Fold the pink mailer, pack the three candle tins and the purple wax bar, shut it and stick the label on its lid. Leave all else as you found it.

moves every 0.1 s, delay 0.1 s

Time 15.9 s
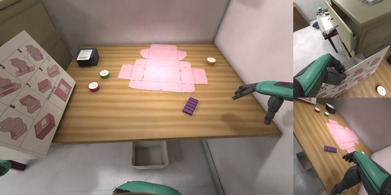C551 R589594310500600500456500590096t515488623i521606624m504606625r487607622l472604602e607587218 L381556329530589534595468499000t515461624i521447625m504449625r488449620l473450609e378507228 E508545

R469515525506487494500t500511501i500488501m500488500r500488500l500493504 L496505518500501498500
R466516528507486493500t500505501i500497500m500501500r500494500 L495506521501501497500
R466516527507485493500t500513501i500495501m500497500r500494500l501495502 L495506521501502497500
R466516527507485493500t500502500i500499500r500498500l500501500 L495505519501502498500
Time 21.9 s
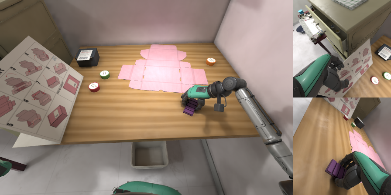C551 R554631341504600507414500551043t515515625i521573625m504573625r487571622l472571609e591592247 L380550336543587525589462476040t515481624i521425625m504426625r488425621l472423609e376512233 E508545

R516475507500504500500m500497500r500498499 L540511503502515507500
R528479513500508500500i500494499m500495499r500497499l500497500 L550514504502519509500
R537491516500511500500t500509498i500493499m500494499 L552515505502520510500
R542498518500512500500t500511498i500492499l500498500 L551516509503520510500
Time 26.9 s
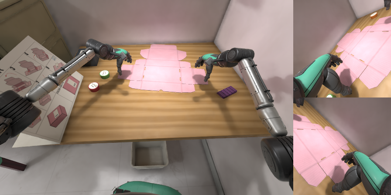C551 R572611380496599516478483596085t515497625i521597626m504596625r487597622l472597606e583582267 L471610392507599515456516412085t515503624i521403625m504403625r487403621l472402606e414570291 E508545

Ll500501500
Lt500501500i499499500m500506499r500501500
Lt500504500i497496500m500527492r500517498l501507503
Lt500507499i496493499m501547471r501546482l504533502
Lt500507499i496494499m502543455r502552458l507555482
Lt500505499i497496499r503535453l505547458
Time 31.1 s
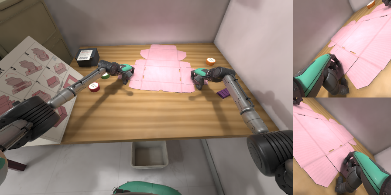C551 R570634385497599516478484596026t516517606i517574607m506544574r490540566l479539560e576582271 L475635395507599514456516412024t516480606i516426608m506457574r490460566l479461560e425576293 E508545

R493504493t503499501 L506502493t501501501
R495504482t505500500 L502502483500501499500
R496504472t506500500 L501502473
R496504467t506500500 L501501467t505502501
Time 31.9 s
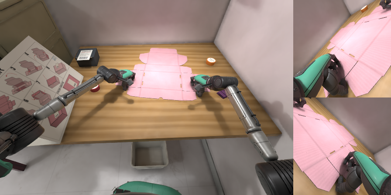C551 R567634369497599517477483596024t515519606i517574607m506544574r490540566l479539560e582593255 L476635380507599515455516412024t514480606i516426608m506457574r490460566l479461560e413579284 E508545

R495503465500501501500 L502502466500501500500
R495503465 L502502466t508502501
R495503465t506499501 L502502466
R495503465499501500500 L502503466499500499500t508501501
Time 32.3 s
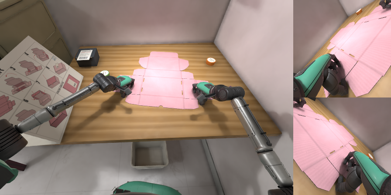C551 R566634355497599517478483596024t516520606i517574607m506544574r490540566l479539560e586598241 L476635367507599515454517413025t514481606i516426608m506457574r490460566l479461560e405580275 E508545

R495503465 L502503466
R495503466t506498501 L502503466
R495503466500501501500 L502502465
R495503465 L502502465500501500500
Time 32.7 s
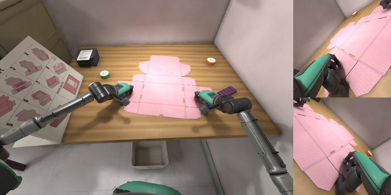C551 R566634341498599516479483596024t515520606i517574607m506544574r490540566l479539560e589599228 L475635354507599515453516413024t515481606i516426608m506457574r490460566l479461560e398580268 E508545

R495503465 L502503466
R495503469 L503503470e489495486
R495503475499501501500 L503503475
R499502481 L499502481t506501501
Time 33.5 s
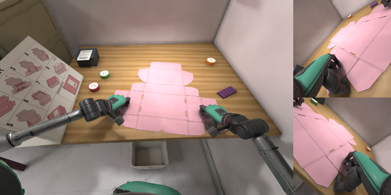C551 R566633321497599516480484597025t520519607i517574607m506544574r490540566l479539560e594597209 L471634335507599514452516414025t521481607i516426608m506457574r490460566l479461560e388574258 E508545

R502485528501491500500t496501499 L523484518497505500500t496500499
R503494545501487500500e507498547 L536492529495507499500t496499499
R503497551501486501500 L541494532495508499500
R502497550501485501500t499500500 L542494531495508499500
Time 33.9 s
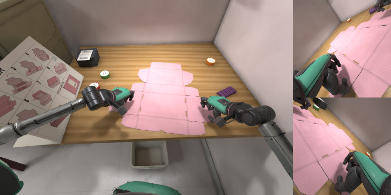C551 R568627331495598517469483594024t517519606i517574607m506544574r490540566l479539560e598595220 L479626341508599510448513416025t518481606i516426608m506457574r490460566l479461560e393576266 E508545

R501495549501485500500 L541493530496508499500
R502496548502486500500 L541493530496508499500
R503499549502487501500 L540494530496508500500
R505507547501489501500 L537502528496507500500
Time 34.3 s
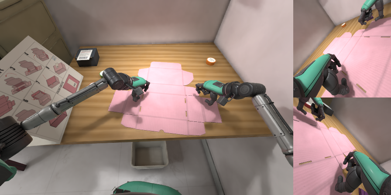C551 R569625352491598516451482585024t517520606i517574607m506544574r490540566l479539560e596591242 L497624353510599502438508422024t517480606i516426608m506457574r490460566l479461560e410580281 E508545

R508517543501493500500 L531514524497506499500
R507524530501497500500 L521521516498504499500
R504524514 L508519507
R501518503 L501515501
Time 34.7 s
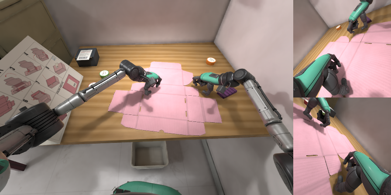C551 R571630367489598515442481579024t516520606i517574607m506544574r490540566l479539560e588585261 L509627362510599496431504428024t517480606i516426608m506457574r490460566l479461560e427580289 E508545

L499515498
L499516500
R500508499t501498501 L500517501
R500508499 L500513501
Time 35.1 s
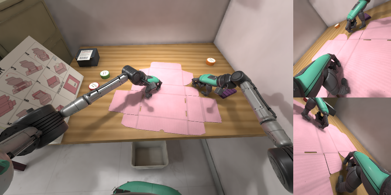C551 R572634370489598516442481579023t516521605i517574607m506544574r490540566l479539560e587584263 L510634364510599496431505428024t517480606i516426608m506457574r490460566l479461560e429582289 E508545

hold
Rt502497502 Lt500501501
L500512501
Rt502496502
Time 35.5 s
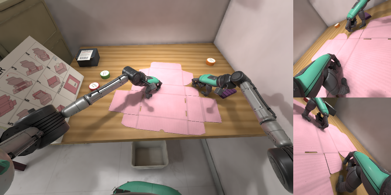C550 R572634371489598516442481579023t515521606i517574607m506544574r490540566l479539560e587584264 L511635364510599496431505428024t517480606i516426608m506457574r490460566l479461560e430582290 E508545

R498506501t502496502
R495503502500499501500 Lt499501501
R490502503t503496502
R486502503
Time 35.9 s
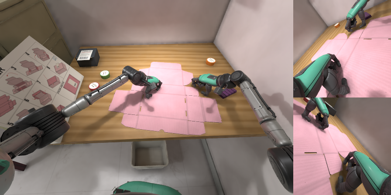C550 R571634371489598516441481579025t515519606i517574607m506544574r490540566l479539560e587584264 L511635364510599496431504428025t517481606i516426608m506457574r490460566l479461560e430582290 E508545

R487501503t503499501
R492499502t502500500
R494495502 Lt499500501
R494489502t504502499
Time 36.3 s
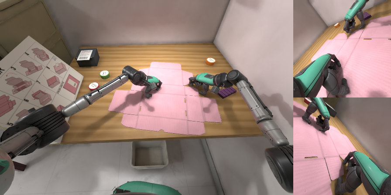C550 R568633371489598516441480578028t515516608i517574607m506544574r490540566l479539560e586585264 L510635364510599496431504428025t517481606i516426608m506457574r490460566l479461560e429582290 E508545

R491483502t504503498
R487479503t505504498
R480477504t505504498
R473478505t506504498
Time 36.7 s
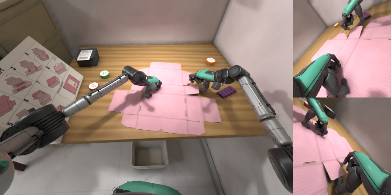C550 R566626371489598517441480578027t515516607i517574607m506544574r490540566l479539560e587584264 L510635364510599496431504428025t517481606i516426608m506457574r490460566l479461560e429582290 E508545

R466483506t506504498
R462491507
R462501507
R465511506 Lt499500502
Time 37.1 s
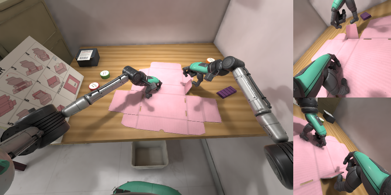C550 R554617373488598516441480578022t520521605i517574607m506544574r490540566l479539560e585583266 L511635364510599496431504428024t517481606i516426608m506457574r490460566l479461560e430582290 E508545

R468519505t500499501
R472524505t500498501
R476526505500500500500t500498501
R481527504t499498501
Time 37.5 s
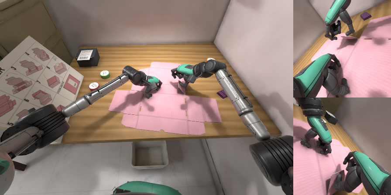C550 R541623375488598516441480578023t521521605i517574607m506544574r490540566l479539560e578585268 L511635364510599496431504428025t517481606i516426608m506457574r490460566l479461560e430582290 E508545

R487523503
R493515503t499499501
Rt499499501
R500503502t498500500
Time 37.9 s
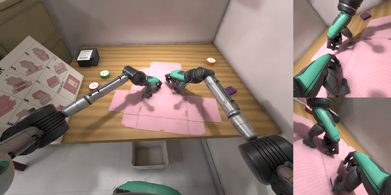C551 R535631375488598516441480578025t520519606i517574607m506544574r490540566l479539560e573586269 L511635364510599496431504428025t517481606i516426608m506457574r490460566l479461560e430582290 E508545

hold
hold
R503497501 Lt500499502
R507487501t498500501
R510478501t499500501 L499504497
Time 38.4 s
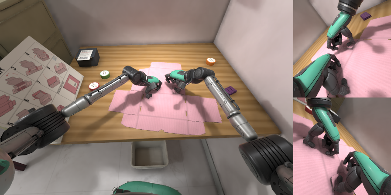C550 R535631375488598516441480578025t518519606i517574608m506544574r490540566l479539560e573586269 L511635364510599496431504428025t517481606i516426608m506457574r490460566l479461560e430582290 E508545

R511474501 L498491491
R513469500t499500500 L496484481
R518461497 L493486469t500501500e472500487
R520467486 L491494459t500501499
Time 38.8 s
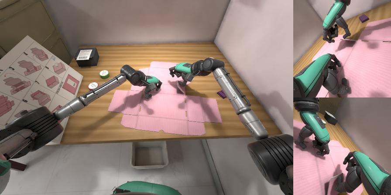C551 R540618374488598516441480578025t517519607i517574607m506544574r490540566l479539560e577585267 L509630358510599496431504428024t517480608i516426608m506457574r490460566l479461560e425582287 E508545

R520489470 L491499457
R519509458 L492500457t500500499
R519514454 L493500458500499500500
R519514454 L495504467
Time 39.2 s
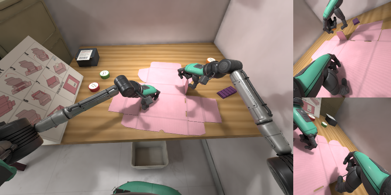C551 R549614362489598517441480578025t516519607i517574607m506544574r490540566l479539560e587588259 L506630340511599497431505427024t517481607i516426608m506457574r490460566l479461560e413583279 E508545

R518514454 L497511484
R518514454 L499517496
R518514454 L500519500
R519515454 L500515500
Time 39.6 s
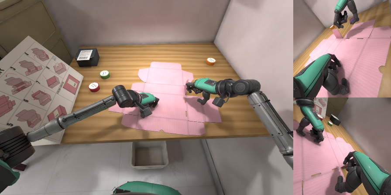C551 R556619342489598517441480578025t516519607i517574607m506544574r490540566l479539560e597592240 L505635334511599497432505427024t517481606i516426608m506457574r490460566l479461560e409585274 E508545

R518516454
R515521457
R511527460
R506529471 Lt500502501
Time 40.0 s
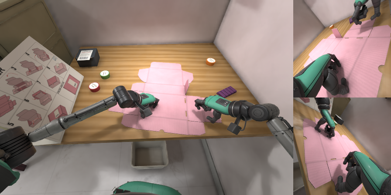C550 R563627324488598517441480578025t516519607i517574607m506544574r490540566l479539560e604590220 L505635334510599497432505427024t516480605i516426608m506457574r490460566l479461560e410586275 E508545

R503527486
R501519498 Lt500502502
R500510502
hold
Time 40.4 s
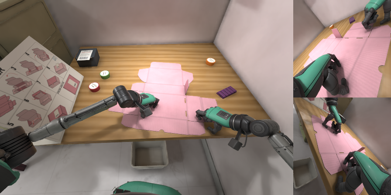C550 R564634318489598517441480578024t516520606i517574607m506544574r490540566l479539560e605588212 L505635335510599497432505427024t516480606i516426608m506457574r490460566l479461560e410586276 E508545

hold
R497505502
R494502503 Lt500502502
R489501504
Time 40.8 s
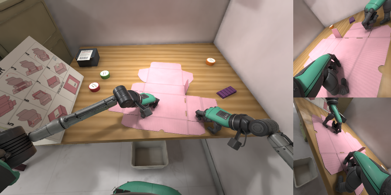C550 R564634318489598516441481578024t516520606i517574607m506544574r490540566l479539560e605589212 L505635335510599497432505427024t516480606i516426608m506457574r490460566l479461560e410586276 E508545

R487501504t502499501
R490499503
R493496502 Lt501502502
R494490502 Lt501502502
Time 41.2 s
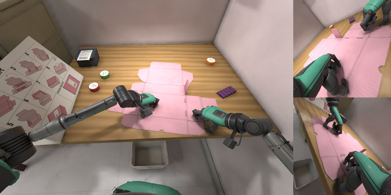C550 R560634318489598516441481578026t514518607i517574607m506544574r490540566l479539560e604590213 L505635335510599497432504427024t516481606i516426608m506457574r490460566l479461560e410586275 E508545

R493484502t505501499
R489479502t506502499
R484477503e497504506
R477477504t508503498e493507510
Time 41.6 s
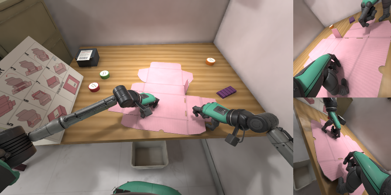C550 R558626318489598516440480578027t513517607i517574607m506544574r490540566l479539560e604589214 L504635335510599497432504427025t516481606i516426608m506457574r490460566l479461560e410586275 E508545

R470479505e490509514
R463485506t508503499e486512516 Lt502501502
R460495506t508501500e482515517
R462506506t505500501e479515513
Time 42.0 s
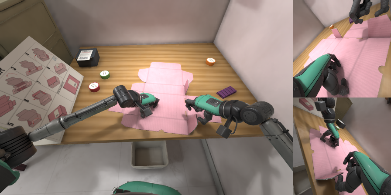C550 R547617320488598516440480578022t518522605i517574607m506544574r490540566l479539560e602592219 L505635335510599497432504427025t516481606i516426608m506457574r490460566l479461560e410586275 E508545

R466516505t503497501e478515509
R470519505t500497501e479513506 Lt501502502
R474522505t499498501e481511504
R479524505t498498501 Lt502502503
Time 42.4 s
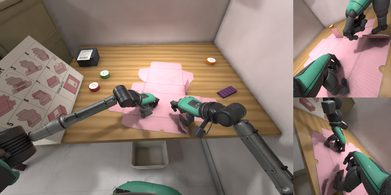C551 R535622321488598516441480578023t522520606i517574607m506544574r490540566l479539560e593598223 L505634334510599496432504427025t517481606i516426608m506457574r490460566l479461560e410585275 E508545

R484525503t497499500
R490518502500500500500t497499500
R496509502t498500500
R500504502t498500500
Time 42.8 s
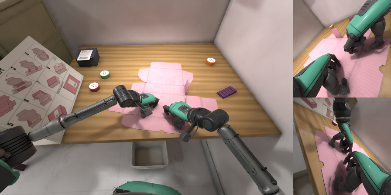C551 R527631322488598516441480578025t518518606i517574607m506544574r490540566l479539560e588601224 L505635335510599496432504427025t517481606i516426608m506457574r490460566l479461560e410585275 E508545

Rt499500500
hold
R501502501
R505492501
R509481501t500500501
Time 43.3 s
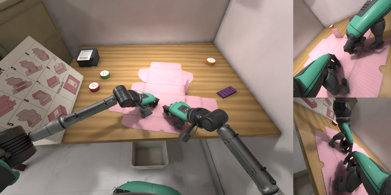C550 R527631322488598516441480578025t518519606i517574607m506544574r490540566l479539560e588601224 L505635335510599497432504427025t517481606i516426608m506457574r490460566l479461560e410585275 E508545

R510474500
R511472500
R516466499t499500500 L499512499t502501503
R519462499
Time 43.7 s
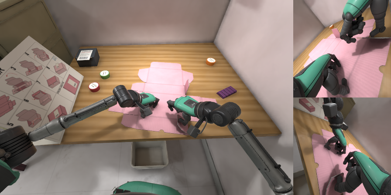C551 R532620322488598516441480578025t518519607i517574607m506544574r490540566l479539560e591599225 L505635335510599496432504427025t517481606i516426608m506457574r490460566l479461560e410585275 E508545

R514474499
hold
hold
hold
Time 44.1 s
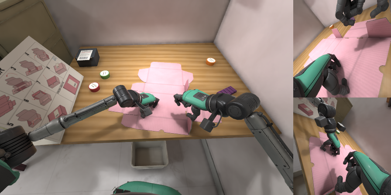C551 R536611321488598516441480578025t517519607i517574607m506544574r490540566l479539560e596596226 L505635335510599496432504427025t517481606i516426608m506457574r490460566l479461560e410585275 E508545

hold
R500501502
R500501503
hold
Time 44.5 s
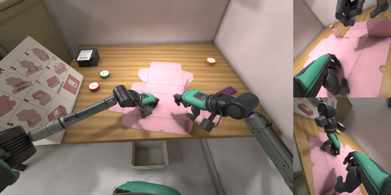C551 R536611321488598516441480578025t517519607i517574607m506544574r490540566l479539560e596596226 L505635335510599496432504427025t517481606i516426608m506457574r490460566l479461560e410585275 E508545

R501501502
Lt503501503
hold
R500499504499500500500t499497500i499503500 L498509500500500500500
R502493518495504500500t498492507i498509507 L493493504498500501500
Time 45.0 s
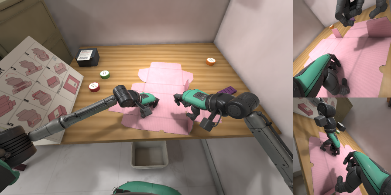C551 R537611321488598516441480578025t517519607i517574607m506544574r490540566l479539560e596596227 L505635335510599496432504427025t518481606i516426608m506457574r490460566l479461560e410585275 E508545

R504486534491507499500t499489513i499514516 L486478511498500501500t502501503
R504482543488509499500t499486515i499513515 L481475526502502499500t499501500
R502483543488510499500t500483510i500515508 L477486536505504498500t497499498
R496492541491512499500t502483504i500514502 L475494542507505498500t497499498
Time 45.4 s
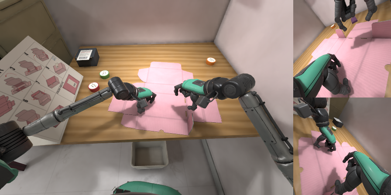C551 R538607332490599506448490585045t515507620i515590623m506544574r490540566l479539560e591594241 L499628339509600495431502428026t520482609i516426608m506457574r490460566l479461560e407582277 E508545

R490502540494513500500t501488500i501512499 L475495543507506498500
R484513536497514500500t500493499 L475495543507506497500t499500499
R481521530499513500500 L475496543507505497500
R486527518501508500500 L476498543507505498500
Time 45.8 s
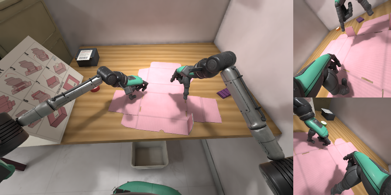C551 R534607349490599496464500593069t516489623i515603624m506544574r490540566l479539560e582591258 L489626358512599504425511435025t517481607i516426608m506457574r490460566l479461560e406577280 E508545

R495531506t499500500 L478501543506505498500
R500534500 L484511542505503499500
R501533499 L491522537503502500500
R500526499 L496526523
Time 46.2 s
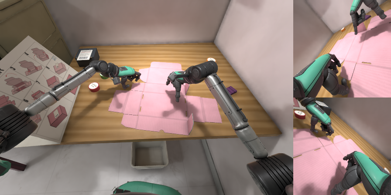C551 R531617354489599497470500596070t515488623i515603625m506544574r490540566l479539560e578593258 L481626374515598510422518440025t517481606i516426608m506457574r490460566l479461560e413576286 E508545

R500519499 L498523508501500500500
R500515499 L499514500
R500515499
R500516501
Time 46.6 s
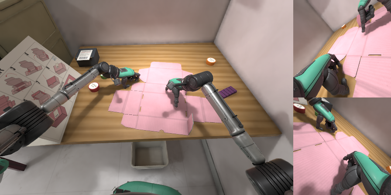C551 R531628354489599498470499596070t515488623i515603625m506544574r490540566l479539560e577595256 L479635383516598512422520441024t517480606i516426608m506457574r490460566l479461560e420578289 E508545

R500515502
R500510501 Lt501502501
R501509499499500499500i500504499
hold
